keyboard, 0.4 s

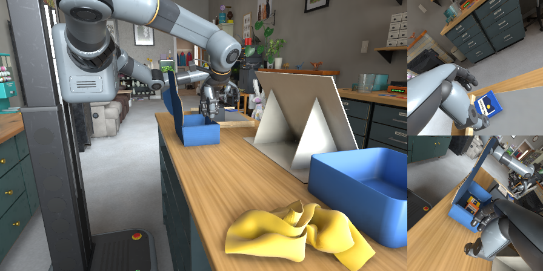R 18 158 818, 1 100 1, -22 -1 98, 37, tips 16 20 124, 26 73 124, 6 73 124, -15 73 121. L 166 217 1549, 1 100 -1, -85 1 -53, 66, tips 17 -5 123, 27 -88 125, 6 -88 125, -13 -41 66. Base. Camera 1096, 0 27 96, 100 1 0

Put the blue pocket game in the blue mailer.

L> d3 f43 s1 x1
